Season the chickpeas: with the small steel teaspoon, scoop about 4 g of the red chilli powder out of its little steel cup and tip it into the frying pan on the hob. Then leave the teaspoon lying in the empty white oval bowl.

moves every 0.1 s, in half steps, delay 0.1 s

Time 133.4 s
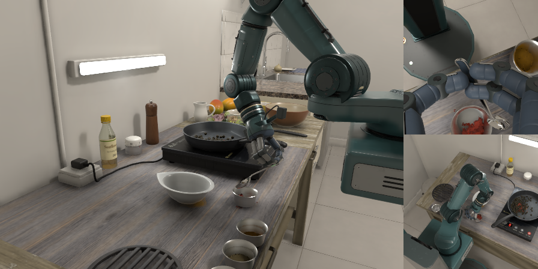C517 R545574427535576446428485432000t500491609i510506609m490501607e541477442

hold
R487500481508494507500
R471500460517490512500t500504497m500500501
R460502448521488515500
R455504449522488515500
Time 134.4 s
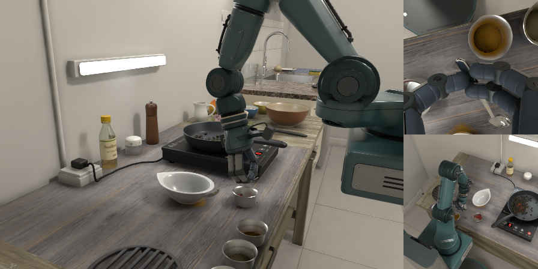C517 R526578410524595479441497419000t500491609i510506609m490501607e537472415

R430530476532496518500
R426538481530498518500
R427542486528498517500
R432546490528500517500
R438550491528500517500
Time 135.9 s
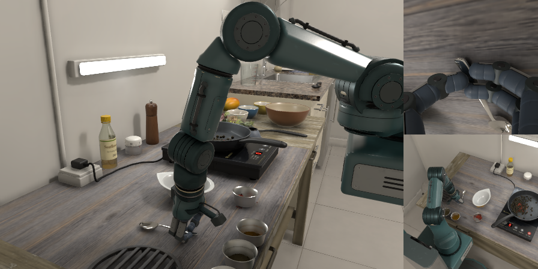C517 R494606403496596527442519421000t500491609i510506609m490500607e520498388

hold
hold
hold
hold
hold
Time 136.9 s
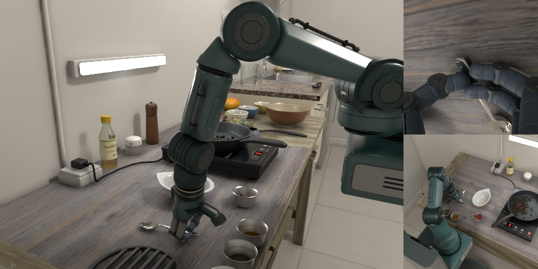C517 R494605403496596527442519421000t500490610i510506610m490500607e520498388

Rt500496500i500505500m500505500
Rt500493500i500508500m500511501
Rt500494499i500509500m500513502
Rm500511502
Ri500505500m500507501
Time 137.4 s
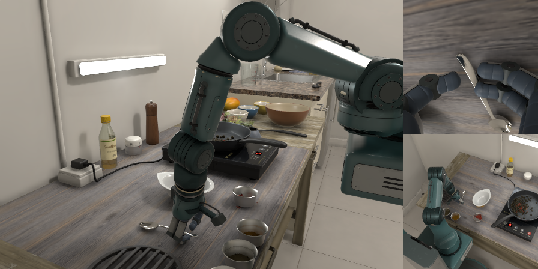C517 R494605403496596527442519421015t500483609i510514609m490511608e520498388

Ri500504500
hold
hold
R501494503496496501500
R503486503490484499500i500502501
R504482501484474499500i500500501
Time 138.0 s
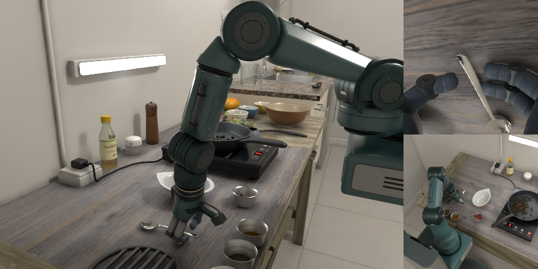C517 R494605403495597526442518420021t500482608i510518609m490516609e520498389

R504484501480468498500i500499500
R504490501478466497500
R501496503478468497500
R503498503482474497500
R503498503490484499500
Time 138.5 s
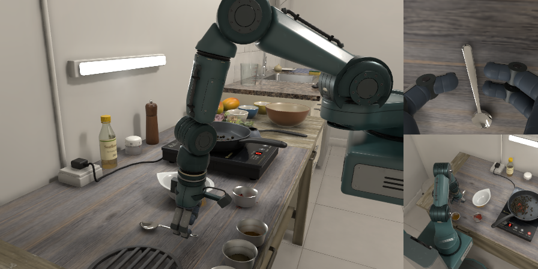C517 R494602403493599509464506407021t500482608i510517609m490516609e518492399

R504498499
hold
hold
hold
hold
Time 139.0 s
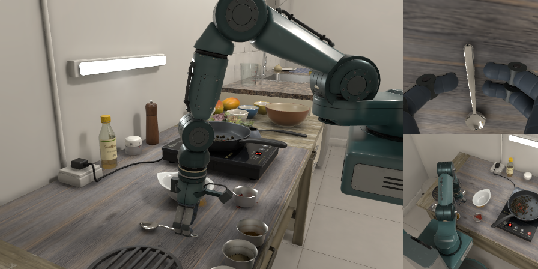C517 R494602403493600502473500404020t500482608i510517609m490516609e517491403

hold
hold
hold
hold
hold
R504508501
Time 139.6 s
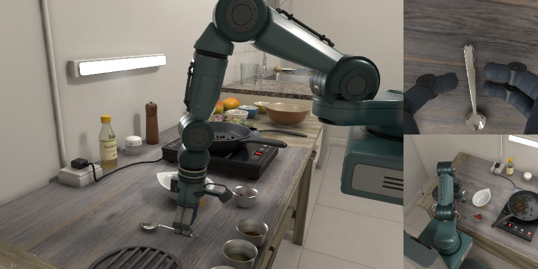C517 R494602403493600502473500404020t500482608i510517609m490516609e517491403

R504516501500498500500
R502518501500496500500
R501516503
R501512503500498500500
R504510501500498500500
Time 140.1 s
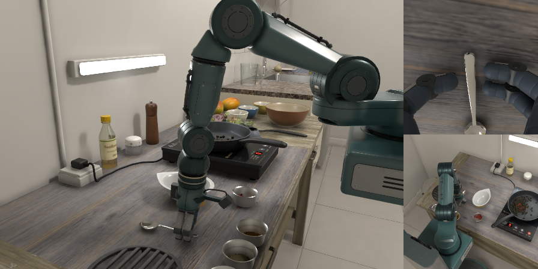C517 R494606403493600502475500403020t500482608i510517609m490516609e516494403

R504506501
hold
hold
Ri500500502
hold
hold
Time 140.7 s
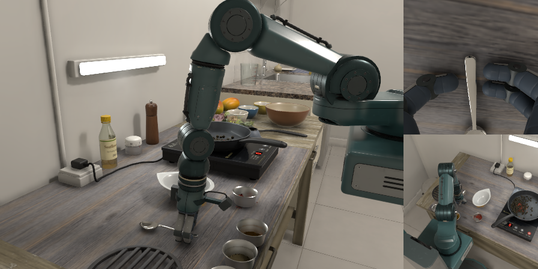C517 R494607403493600502476500403020t500482608i510517608m490516609e515495403

hold
Ri500500503
hold
hold
Rt500500501i500501503
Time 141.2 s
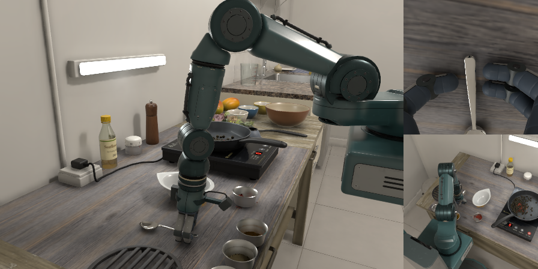C517 R494607403493600502476500403020t500482608i510516608m490516609e515495403

Rt500500502i500501504
hold
hold
hold
Rt500499501i500502503
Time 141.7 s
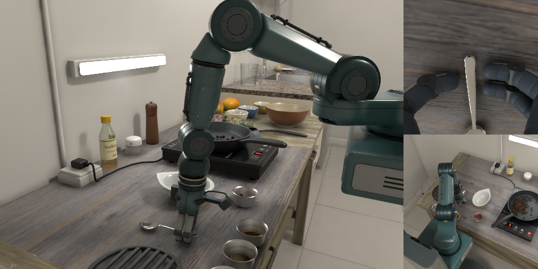C517 R494607403493600502476500403019t500483608i510516609m490516609e515495403

hold
hold
hold
R501504503t500504500i500497502m500496500
Ri500495501
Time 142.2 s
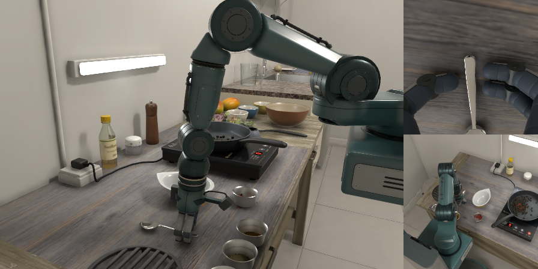C517 R494607403493600502476500403019t500482608i510516609m490516609e515495403

Rt500505500m500495501
Ri500495501m500495500
Rt500503500i500496501m500495500
R504502501t500503500i500496501m500495500
Rt500503500i500496501m500495500
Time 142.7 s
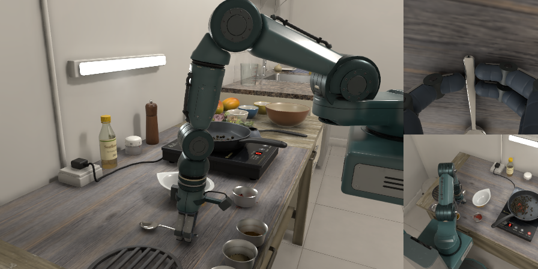C517 R494607403493600502476500403008t500488608i510511608m490510609e515495403

Rt500503500i500496501m500495500
Rt500498500i500496501m500500499
Rt500502498i500499499m500497498
Rt500503498
hold
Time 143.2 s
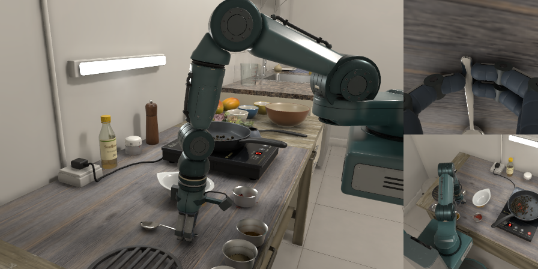C517 R494607403493600502476500403004t500488608i510507608m490507609e515495403

Ri500499500
hold
hold
hold
hold
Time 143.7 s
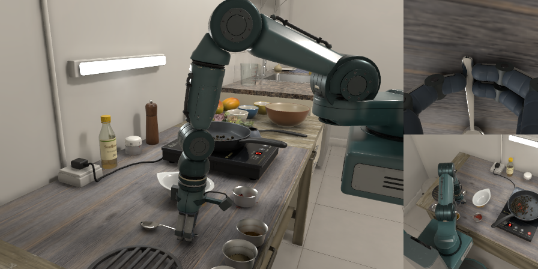C517 R494607403493600502476500403004t500489607i510508608m490507609e515495403

R501494503
R501486503
R502478501
R504474501
R502466501
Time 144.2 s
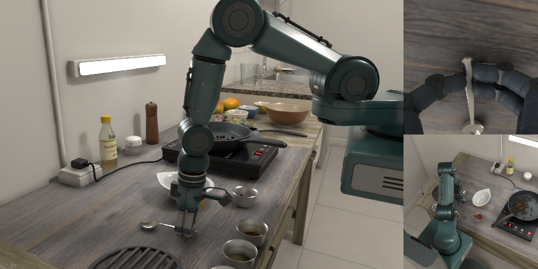C517 R494604403493600502476500403004t500489608i510508608m490507609e516493403

R502462501
R502474501
hold
hold
hold
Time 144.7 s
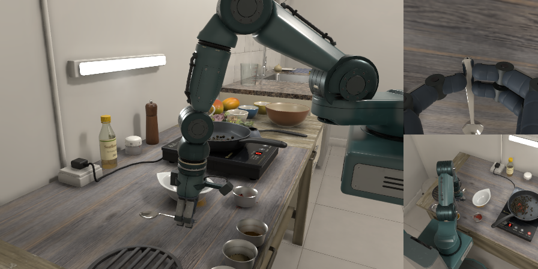C517 R494598403493600502476500403004t500489608i510508608m490507609e519488403

hold
hold
R504474501
R502452501t500503499i500498500
R502462501
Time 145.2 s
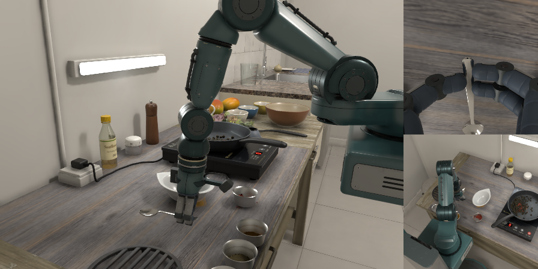C517 R494595403493600502476500403004t500489608i510508608m490507609e520487403

R504486501
Ri500497499m500497499
hold
hold
Rt500504498
